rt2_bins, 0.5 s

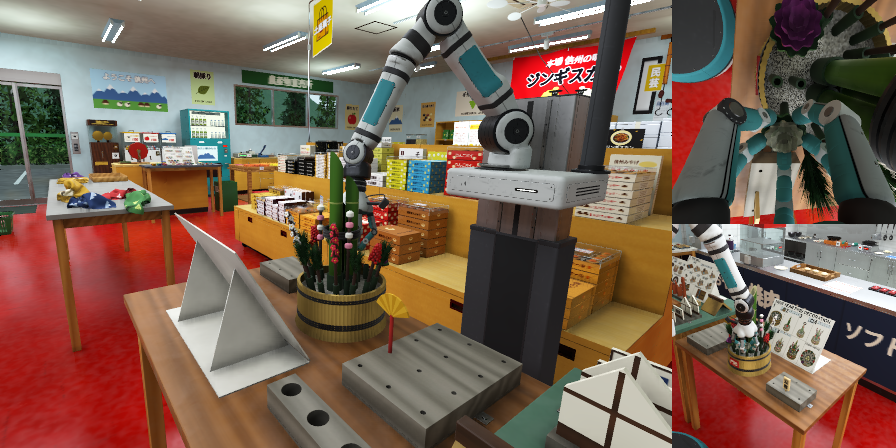R 463 -183 913, 19 15 -97, 75 -66 5, 41, tips 0 -27 145, 27 -9 146, 17 23 145, -17 24 145, -27 -9 145. Base. Camera 1084 579 1190, -58 -78 -22, -80 59 2

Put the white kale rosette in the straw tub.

0 129 128 122 128 128 128 209 128 111 136 153 118 145 143 150 145 113 150 145 103 118 145 128 128 128
